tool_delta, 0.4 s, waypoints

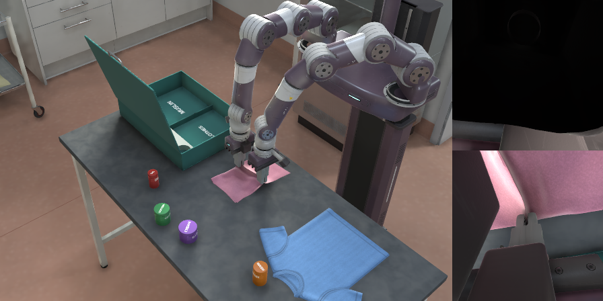R 45 1283 1385, 0 100 1, -82 1 -57, 3. L 121 1281 1300, -1 100 0, 82 1 58, 3. Base. Camera 1317, 0 66 75, 100 0 0

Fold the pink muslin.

R501522456499501500497 L498479455501500500502 B500500500
